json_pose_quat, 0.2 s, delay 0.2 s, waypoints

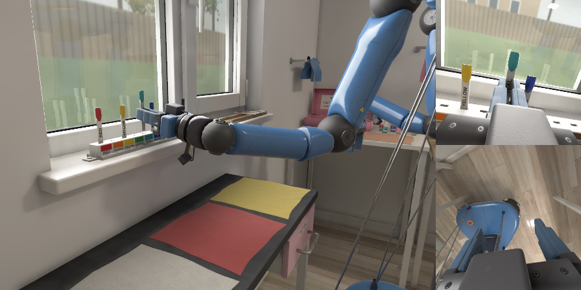R 333 -248 846, 1 5 -100, 6 -100 -5, 87. L 480 702 1063, 94 29 17, 29 -96 1, 11. Base. Camera -218 1093 1163, 71 -66 -23, -68 -73 0
{"right": {"position": [0.333, -0.248, 0.846], "rotation": [0.025, -0.999, -0.030, -0.004], "gripper": 0.087}, "left": {"position": [0.480, 0.702, 1.063], "rotation": [0.112, -0.637, -0.099, -0.757], "gripper": 0.011}, "base": [0.000, 0.000, 0.000]}

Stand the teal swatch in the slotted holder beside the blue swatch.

{"right": {"position": [0.333, -0.247, 0.846], "rotation": [0.024, -0.999, -0.030, -0.007]}, "left": {"position": [0.479, 0.701, 1.061], "gripper": 0.009}}
